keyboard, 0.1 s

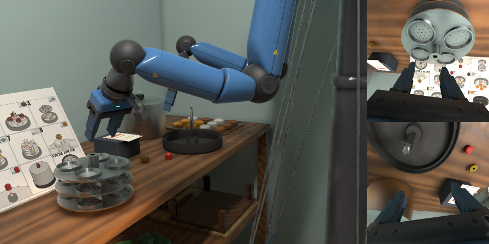R -63 235 1342, -33 94 3, -8 0 -100, 94. L -210 216 877, -41 82 40, -71 -1 -71, 52. Base. Camera 398, -1 22 98, 100 4 0

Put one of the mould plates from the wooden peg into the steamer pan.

R> d15 f7 w4 e1 j1 L> a3 f2 s3 i1 q1
